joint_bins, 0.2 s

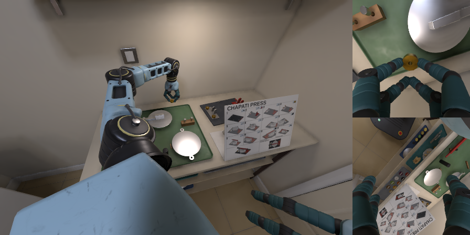R joints 142 46 -105 137 -46 58 144, 264 -25 1157, 1 39 -92, -48 81 34, 112, tips 19 -66 131, 19 66 131, -19 66 131, -19 -66 131. L joints 60 87 -65 67 -90 84 122, 389 639 961, 0 0 -100, -79 62 0, 19, tips 18 16 130, 19 -19 131, -19 -8 131, -19 3 130. Torso joints 736. Base. Head 60 46. Camera 93 72 1438, 35 60 -72, 87 -50 0

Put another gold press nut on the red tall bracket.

128 128 128 128 128 128 128 255 128 128 128 128 128 128 128 128 128 128 128 128 128 128 128 128 128 128 128 9 128 128 128 128 128 128 128 128 128 128 128 128 128 173 117 128 128 128
